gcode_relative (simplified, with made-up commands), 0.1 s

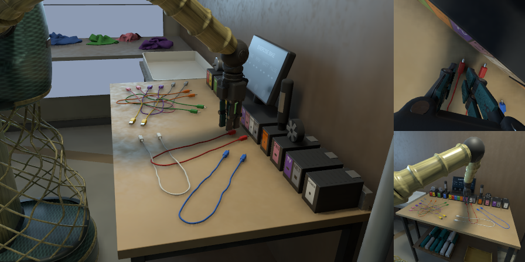R 826 -352 46, -1 0 -100, 44 -90 0, 23. Base. Camera 564 -1401 523, 13 89 -43, 99 -13 2

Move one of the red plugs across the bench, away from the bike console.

G91 G1 X0.6 Y0.0 Z-6.1
